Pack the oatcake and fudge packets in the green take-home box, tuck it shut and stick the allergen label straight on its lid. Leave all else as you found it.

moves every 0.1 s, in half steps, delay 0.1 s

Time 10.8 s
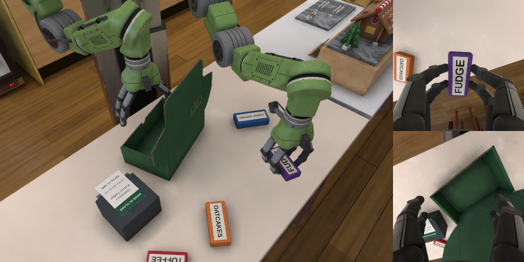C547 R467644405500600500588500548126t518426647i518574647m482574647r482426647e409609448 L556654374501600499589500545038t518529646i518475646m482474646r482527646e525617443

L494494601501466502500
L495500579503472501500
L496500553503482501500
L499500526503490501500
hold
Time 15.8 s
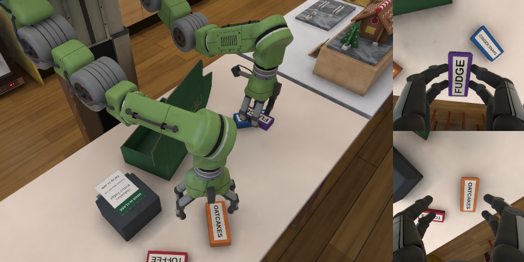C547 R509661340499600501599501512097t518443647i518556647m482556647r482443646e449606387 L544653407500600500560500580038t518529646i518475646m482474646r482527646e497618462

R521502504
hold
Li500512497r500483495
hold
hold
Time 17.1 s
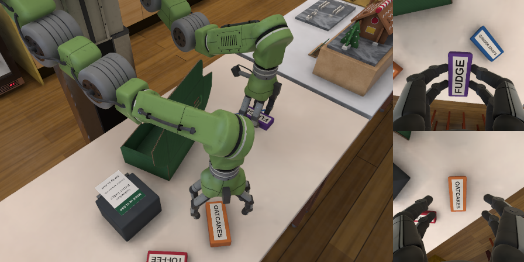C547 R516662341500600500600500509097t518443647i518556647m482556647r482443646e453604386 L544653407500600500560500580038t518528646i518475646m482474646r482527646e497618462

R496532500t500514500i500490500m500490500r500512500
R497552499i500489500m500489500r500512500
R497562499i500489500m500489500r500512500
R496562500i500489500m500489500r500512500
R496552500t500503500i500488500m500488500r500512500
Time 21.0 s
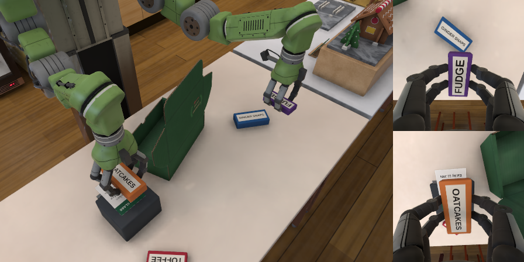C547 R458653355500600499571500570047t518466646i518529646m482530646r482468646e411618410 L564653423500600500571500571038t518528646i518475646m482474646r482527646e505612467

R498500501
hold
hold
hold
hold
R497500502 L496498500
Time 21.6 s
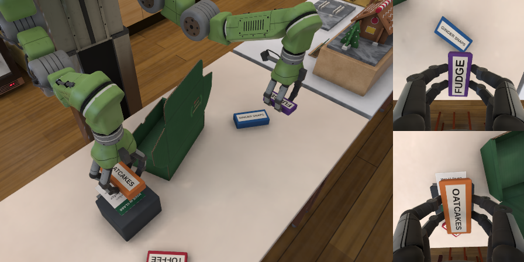C547 R457653356500600500571500571047t518466646i518529646m482530646r482468646e411618411 L564653423500600500571500571038t518528646i518475646m482474646r482527646e505612467

hold
hold
hold
R499494503 L499492503
R499482503e502482499 L499482503e502484499
R498466501e501466497 L498466501e502470499
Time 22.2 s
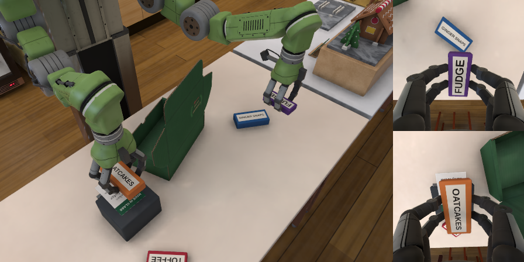C547 R457652356500600500571500571047t518466646i518529646m482530646r482468646e411618411 L564653423500600500571500571038t518528646i518475646m482474646r482527646e504611467

R498452501e501454497 L498452501e502458499
R497446502e501450497 L497446502e502452499
R497446502e501450497 L498446501e502450499
R498454501e502454496 L498454501e502454499
R498456501500498500500e502456496 L498454501e500456500
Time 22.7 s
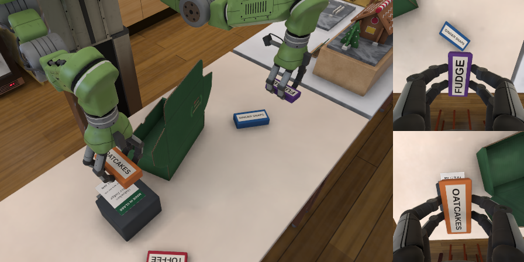C547 R457640356500600500571500571047t518466646i518529646m482530646r482468646e411606411 L564640423500600500571500571038t518528646i518475646m482474646r482527646e505600467

R498456501e501456497 L498456501e500456500
R498462501e502462499 L498462501e500460500
R498478501e502478499 L497478502e499474503
hold
L498498501
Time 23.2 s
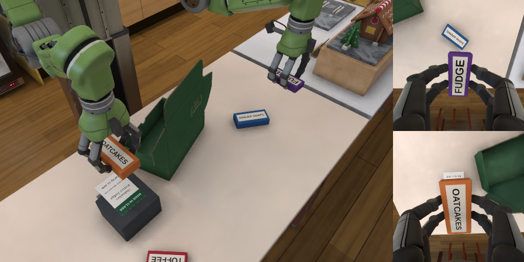C547 R457631356500600500570500571047t518466646i518529646m482530646r482468646e411596411 L564632423500600500571500571038t518528646i518475646m482474646r482527646e504590467

R498498501
hold
hold
B497497503
B490490511
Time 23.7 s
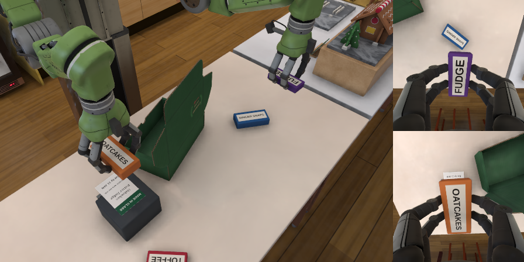C547 R457631356500600500570500571047t518466646i518529646m482530646r482468646e411596411 L564632423500600500571500571038t518528646i518475646m482474646r482527646e504590467

B480481522
B471472532
Ri500488497r500518495 B464465540
B459459545
B456456549
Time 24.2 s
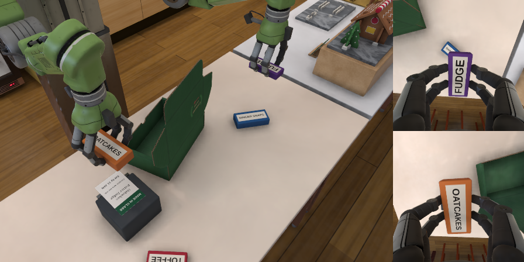C547 R450631362500600500562501578047t518466646i518529646m482530646r482468646e400596412 L550632440500600500563500578038t518528646i518475646m482474646r482527646e488590476

B456455550
B458457549
B462462544
B468468536
B476476527
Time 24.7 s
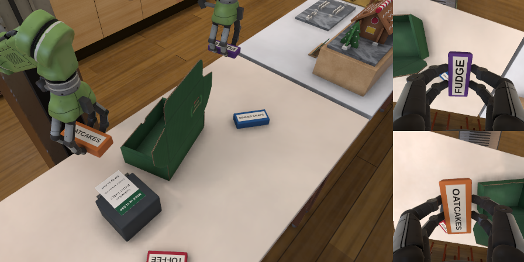C547 R437631369500600500547500588047t518466646i518529646m482530646r482468646e379596409 L521631463500600500548500588038t518528646i518475646m482474646r482527646e455590488

B485485517
hold
hold
hold
hold
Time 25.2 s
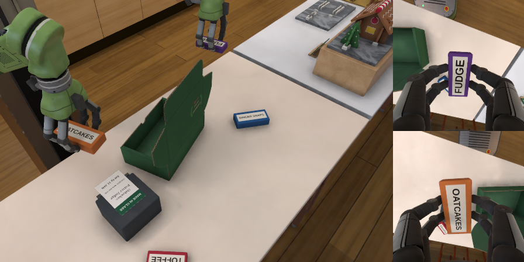C547 R434631370500600500544500590047t518466646i518529646m482530646r482468646e373596408 L514632468500600500544500590038t518528646i518475646m482474646r482527646e444590491

hold
hold
hold
hold
hold
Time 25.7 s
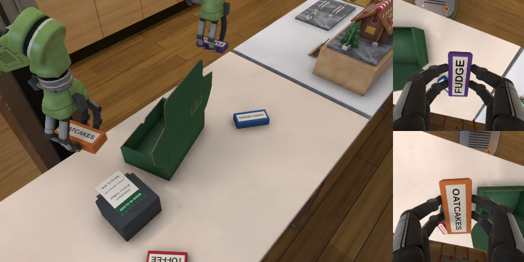C547 R434631370500600500544500590047t518466646i518529646m482530646r482468646e373596408 L514631468500600500544500590038t518528646i518475646m482474646r482527646e444590491

hold
R512506512 L488512495
R523516524e508504502 L471526489
R540526537e518506503 L453546479e483516498
R554536549 L439560471
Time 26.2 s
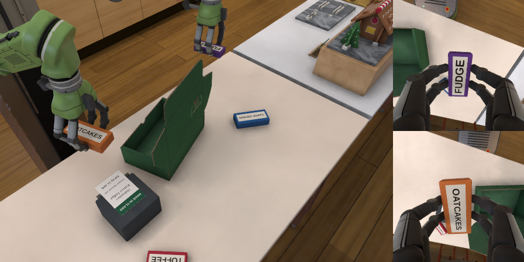C547 R438634373499600500544501590047t518466646i518529646m482530646r482468646e374597408 L511636466499600500544500590038t518528646i518475646m482474646r482527646e441592491

R566544557 L431568466499498498500
R572546560e542518505 L435568468
R576546562 L451552475
R574548563 L468534484
R574546563 L483514491
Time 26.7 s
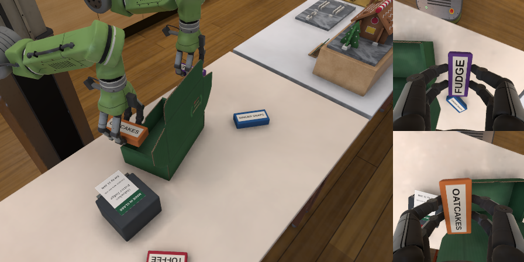C547 R457646388499600500544501590047t518466646i518529646m482530646r482468646e384601409 L496652458500600500544500590038t518528646i518475646m482474646r482527646e428602492

R570550561 L493504500
R557566543
R540584525
R521592508e512510500 Le503510498
R509590499
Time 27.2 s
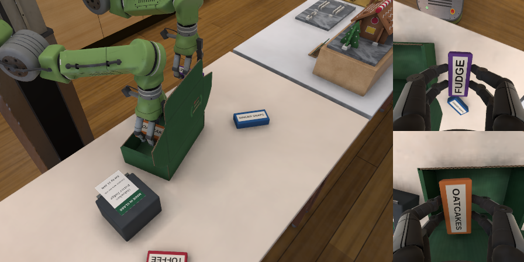C547 R473665400498600500544501590047t518466646i518529646m482530646r482468646e397605412 L495653458500600500544500590038t518528646i518475646m482474646r482527646e427603492

R499572498 L497498499
R497550499
R497536499
R497526499
R497514499
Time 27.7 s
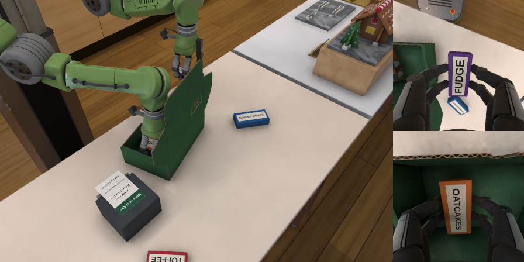C547 R474681400499600500544500590047t518466646i518529646m482530646r482468646e398607411 L495653458500600500544500590038t518528646i518475646m482474646r482527646e427605492

hold
hold
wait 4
R499498498
hold
hold
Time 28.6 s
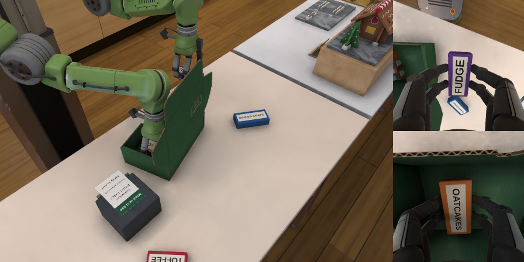C547 R474682399500600500544500590047t518466646i518529646m482530646r482468646e398607411 L495653458500600500544500590038t518528646i518475646m482474646r482527646e427605492

hold
Rt500504499i500494499m500493499r500509498
Rt500501500i500499500m500499500r500501500
Rt500499500i500501500m500501500r500499500
Rt500498500i500501500m500501500r500499500
Rt500498500i500502500m500502500r500498500
Rt500497500i500502500m500503500r500498500
Rt500497500i500503500m500503500r500497500
Rt500499500i500506500m500505500r500497500
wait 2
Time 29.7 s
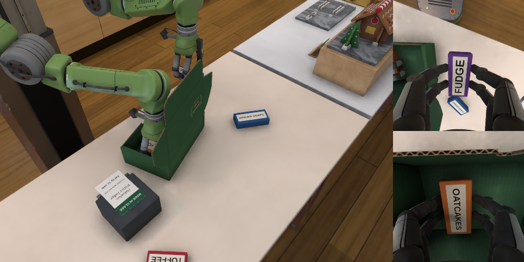C547 R474682399500600500544500590057t518462646i518535646m482536646r482463646e398607411 L495653458500600500544500590038t518528646i518475646m482474646r482527646e427605492

R498488501
R498472501
R496448500 L493498492
R492424502 L489500477
R484408493 L481500456
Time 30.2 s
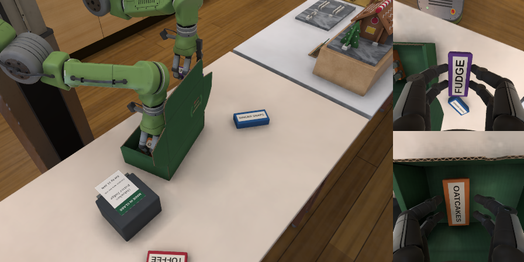C547 R474674399500600500544500590059t518462646i518537646m482538646r482462646e397607411 L494654457500600500544500590038t518528646i518475646m482474646r482527646e427605492

R470406473e483492491 L474502432e503500489
R455420447 L467504412t500492498i500511498r500482494e508498470
R445444426 L464502403e511502463
R440458412 L463504401
R439464411i500501500 L463506401
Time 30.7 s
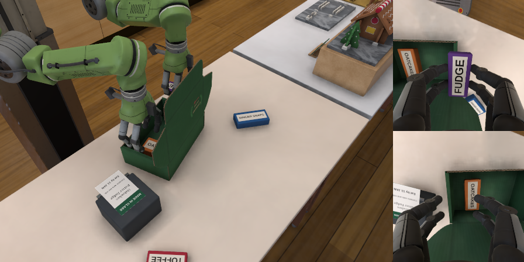C547 R464654388501600500544500590059t518462646i518537646m482538646r482462646e391604409 L487655436500600500544500590038t518528646i518474646m482474646r482527646e428605486

R441460411 L471522415
R443452415 L485554439i500513497r500483495
R455438427 L497580467
R473422446 L502588487
R490422467 L503578501
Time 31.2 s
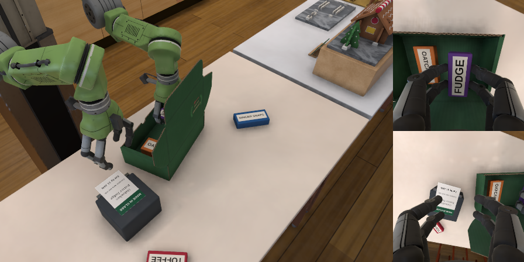C547 R450641366501600500544500590060t518462646i518538646m482538646r482462646e385600403 L482668418499600501544499590038t518528646i518474647m482474646r482527646e431607476

R498438485e514448487 L502560503e501512502
R501462497e509462495 L502540503e502506499
R500482500e505482497 L499528503e502504499
L498520504e502504499
Le502502499
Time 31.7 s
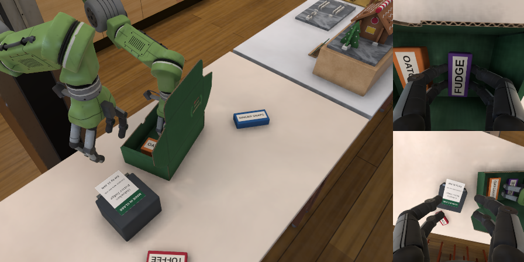C547 R450629363500600500544500590060t518462646i518538646m482538646r482462646e386590400 L483682418500600500544500590038t518528646i518474647m482474646r482527646e432610476

L499500503
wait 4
R499498503
hold
hold
R498500504
hold
Rt500503500i500497500m500497500r500503500 Lt500494499i500510498m500512497r500487497
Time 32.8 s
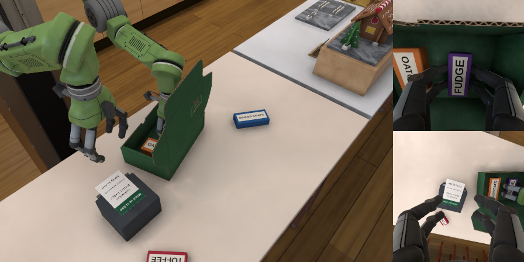C547 R450630363500600500544500590060t518462646i518538646m482538646r482462646e387590400 L483682418499600500544500590037t518528646i518475647m482474646r482527646e432610476

Rt500502500 Lt500498499i500503499m500504499r500496499
Rt500506500i500491499m500491499r500509499 Lt500501500i500499500m500499500r500501500
Rt500500501i500499500m500499500r500501500 Lt500501500i500499500m500499500r500501500
Rt500505499i500494499m500494499r500506499 Lt500502500i500498500m500498500r500501500
Rt500499500i500502501m500502501r500498501 Lt500502500i500498500m500498500r500502500
Lt500503500i500497500m500497500r500503500
Rt500498501 Lt500501500
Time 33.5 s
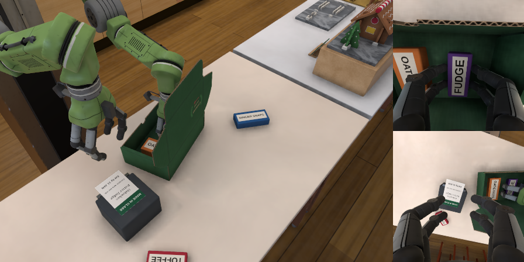C547 R450630363500600500544500590052t518466646i518534647m482533647r482467647e386590400 L483682419500600500544500590046t518532646i518470647m482470646r482531646e432610476

Ri500501500 Li500496500m500497500r500502500
R498498501 Lt500500501r500502500
R499498503500498500500 L498496501t500501501
R504496502500490500500 L498482501
R509496504500478500500 L498464501i500499500
R516494504500462500500 L497440502
